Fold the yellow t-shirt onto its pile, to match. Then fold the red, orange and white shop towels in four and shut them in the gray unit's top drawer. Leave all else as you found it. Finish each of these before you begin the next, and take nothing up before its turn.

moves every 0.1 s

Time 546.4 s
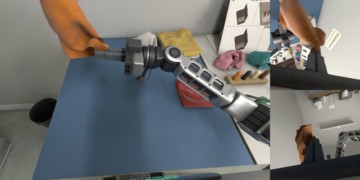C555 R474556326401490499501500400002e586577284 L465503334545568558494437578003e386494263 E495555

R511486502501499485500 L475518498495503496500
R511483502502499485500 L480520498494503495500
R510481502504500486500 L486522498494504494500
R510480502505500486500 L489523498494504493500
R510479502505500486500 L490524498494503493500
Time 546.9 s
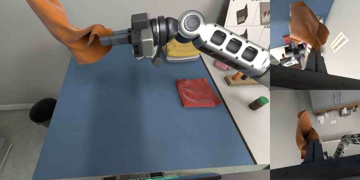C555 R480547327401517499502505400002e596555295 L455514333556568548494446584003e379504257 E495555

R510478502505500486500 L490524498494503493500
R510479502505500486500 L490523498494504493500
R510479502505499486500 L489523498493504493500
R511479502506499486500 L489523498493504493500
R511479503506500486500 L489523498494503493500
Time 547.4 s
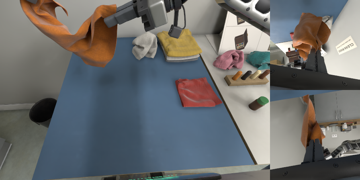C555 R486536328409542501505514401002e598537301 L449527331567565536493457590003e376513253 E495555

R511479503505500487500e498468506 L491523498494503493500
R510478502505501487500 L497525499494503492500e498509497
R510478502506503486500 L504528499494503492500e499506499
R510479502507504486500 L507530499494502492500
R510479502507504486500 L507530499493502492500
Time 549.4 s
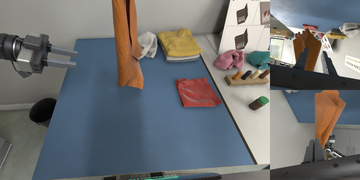C555 R498508331451582530507537408002e587498303 L455568330592536513490492599035e377534257 E495555

L477504494496495492500e495509481
L478504494496495491500e496509482
L479503495497495492500e497507485
L487502497498497495500
hold
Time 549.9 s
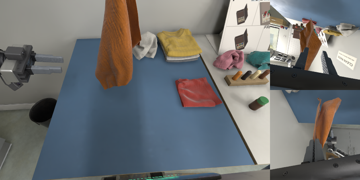C555 R498508331451582530507538408002e588498303 L445570327595524519481500598035e375538249 E495555

L500500500
hold
hold
hold
hold
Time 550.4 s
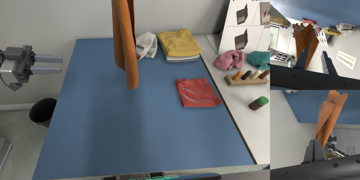C555 R498508331451582530507538408002e587498303 L444570327595524519481500598035e375538249 E495555

hold
hold
hold
hold
hold
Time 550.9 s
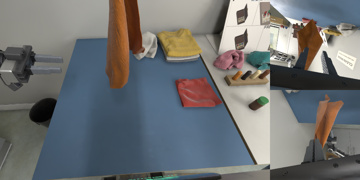C555 R498508331451582530507538408002e587498303 L444570327595524519481500598035e375538249 E495555

hold
hold
hold
hold
hold
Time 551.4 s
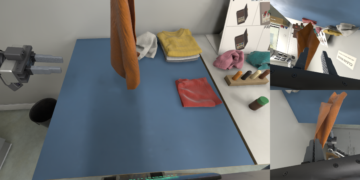C555 R498508331451582530507538408002e587498303 L444570327595524519481500598035e375538249 E495555

hold
hold
hold
hold
hold
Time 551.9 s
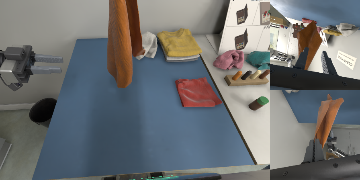C555 R498508331451582530507538408002e587498303 L444570327595524519481500598035e375538249 E495555

hold
hold
hold
hold
hold
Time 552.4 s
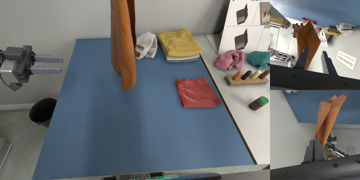C555 R498508331451582530507538408002e587498303 L444570327595524519481500598035e375538249 E495555

hold
hold
hold
hold
hold
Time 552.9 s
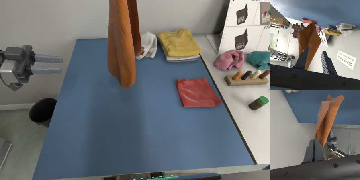C555 R498508331451582530507538408002e587498303 L444570327595524519481500598035e375538249 E495555

hold
hold
hold
hold
hold
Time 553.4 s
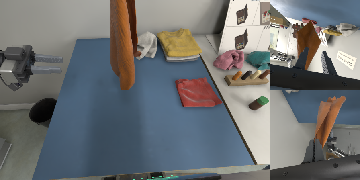C555 R498508331451582530507538408002e587498303 L444570327595524519481500598035e375538249 E495555

hold
hold
hold
hold
hold
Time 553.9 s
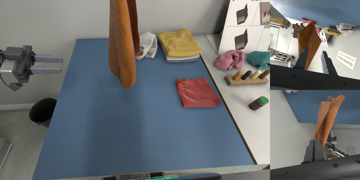C555 R498508331451582530507538408002e587498303 L444570327595524519481500598035e375538249 E495555

hold
hold
hold
hold
hold
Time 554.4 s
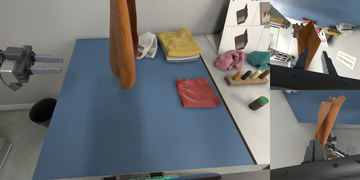C555 R498508331451582530507538408002e587498303 L444570327595524519481500598035e375538249 E495555

hold
hold
hold
hold
hold
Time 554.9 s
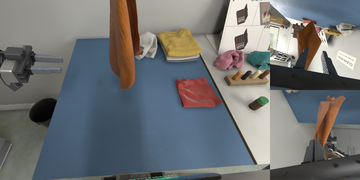C555 R498508331451582530507538408002e587498303 L444570327595524519481500598035e375538249 E495555

hold
hold
hold
hold
R500500500500501500500
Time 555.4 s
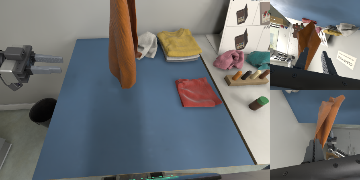C555 R498508331451582530507538408002e587498303 L444570327595524519481500598035e375538249 E495555

R500500501
R500500501499502501500 Le501505500
R500500501498503501500
R500500501497505501500 L501501500500499500500
R499500502497506501500 L501500500
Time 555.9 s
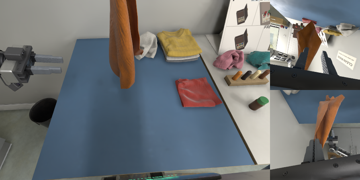C555 R498508331451582530502535406002e587498303 L445570327595524519480500598035e375539248 E495555

R499500502497507502500 L501500499500499500500e500504496
R499500502496508503500 L501500499500499499500e500505495
R500500502495509503500 L501501499500499499500e500504496
R500500503495510503500 L502500499500498500500e500504496
R499500503495511503500 L502500499500498500500
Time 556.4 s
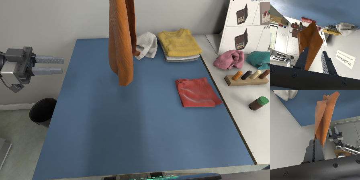C555 R498508333452582531486527405002e587497303 L445571327595523522478500598035e375541247 E495555

R499499503494512504500 L502500498
R499500504494513504500 L502500498500498499500
R499500504493513504500e499495498 L504501498500498499500
R499500504493514504500 L504501497500498500500e500504494
R499499504493515505500 L504501497500498500500
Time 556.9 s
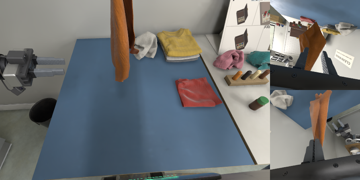C555 R497508335454583532462514409002e586495303 L447571325594523525475500597035e375542244 E495555

R499500504493515505500 L505501497500498499500
R499500505492516505500 L505500497501497499500
R499500505492517505500 L505500497e499502493
R499500505493516505500 L505501496500498499500e500504494
R499500504494513504500 L505501497500498499500e500503495
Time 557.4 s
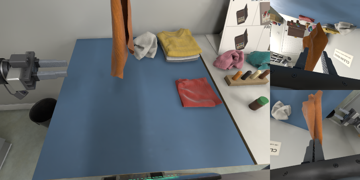C555 R497508337456583534436498423002e584494303 L450571324593521529471500596035e375543242 E495555

R499500503495510504500 L503500498500498500500e500502496
R500500502496509503500 L503500498500499500500
R500500503496509503500 L503501498500499500500
R499500503496509503500 L503500498
R499500502496508503500 L503500497500499500500e500502496
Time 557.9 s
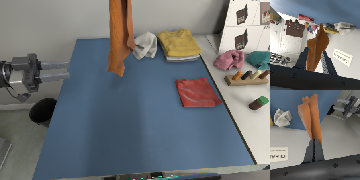C555 R496508339457583535424488436002e583493303 L451571323593521531468500595035e375544240 E495555

R499500502497508503500 L503501497500498499500e501505495
R499500502496509503500 L504501498500498499500e501505495
R499500503495512504500 L505500497e500503495
R499500505493515505500 L506501496501498500500e500502495
R499500505493517506500 L507501495501497499500e500501494
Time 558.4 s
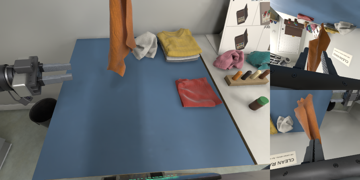C555 R496508340459584536414477454002e582492303 L454572321592520534465500594035e375545237 E495555

R499499504493517506500 L507501495500497499500e500501495
R499500504494516506500 L507501495e500502495
R499500505494515506500 L507501495500498500500e500502495
R499500505494514506500 L507501496500498499500e500503494
R499500504494514505500 L507501496500498499500e501504496
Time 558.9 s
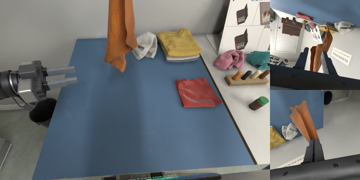C555 R495508343460583538408463484002e581491303 L457572318590519538461500592035e375546235 E495555

R499500503495514505500 L507500496500498500500e501503496
R499500503495513505500 L506501496500498500500e501504495
R500500503495511505500 L506501496
R500500503496510504500 L505501496501499499500
R500500503497510503500 L505500496501498499500
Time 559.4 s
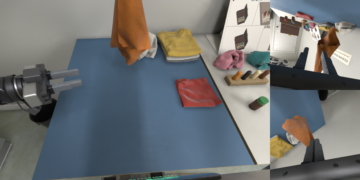C555 R495508344461584539411455508002e580490303 L461573316589518541459500591035e376548233 E495555

R499500502497509503500 L504501497e501504496
R499500502497507503500 L504500498500499500500e502506497
R500500502497506503500 L504500498e502505497
R500499502498505502500 L503500498e502505497
R500500501499504501500 L502501498500499500500
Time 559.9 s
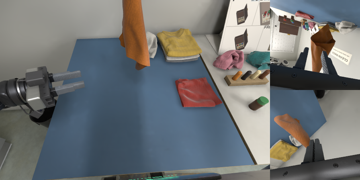C555 R495508346462584540415452522002e579490303 L463573315589517543457500590035e376551231 E495555

R499500501499503501500
R500500500499502501500
R500500500 Le502504499
hold
hold
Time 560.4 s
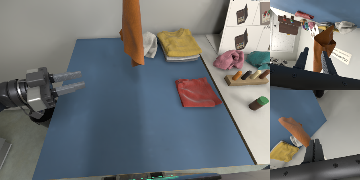C555 R495508346463584540417451525002e578490303 L463573315588517543456500590035e377552230 E495555

hold
hold
hold
hold
hold
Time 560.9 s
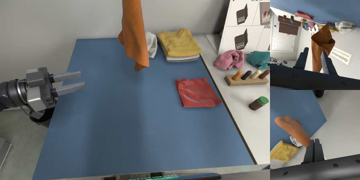C555 R495508346463584540417451525002e578490303 L463573315588517543456500590035e377552230 E495555

hold
hold
hold
hold
hold
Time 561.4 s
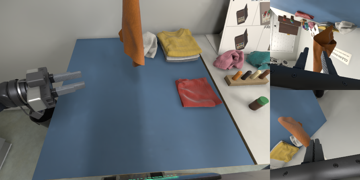C555 R495508346463584540417451525002e578490303 L463573315588517543456500590035e377552230 E495555

hold
hold
hold
hold
hold
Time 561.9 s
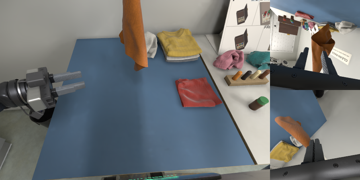C555 R495508346463584540417451525002e578490303 L463573315588517543456500590035e377552230 E495555

hold
hold
hold
hold
hold
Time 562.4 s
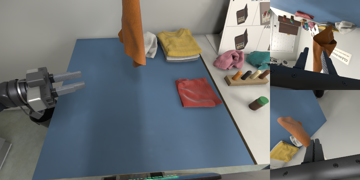C555 R495508346463584540417451525002e578490303 L463573315588517543456500590035e377552230 E495555

hold
hold
hold
hold
hold
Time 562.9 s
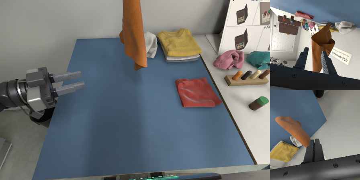C555 R495508346463584540417451525002e578490303 L463573315588517543456500590035e377552230 E495555

hold
hold
hold
hold
hold
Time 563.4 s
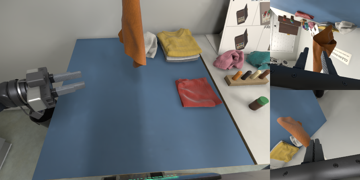C555 R495508346463584540417451525002e578490303 L463573315588517543456500590035e377552230 E495555

hold
hold
hold
hold
hold
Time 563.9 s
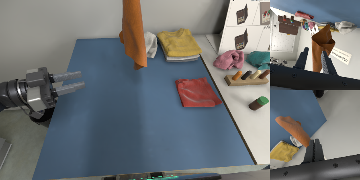C555 R495508346463584540417451525002e578490303 L463573315588517543456500590035e377552230 E495555

hold
hold
hold
hold
hold
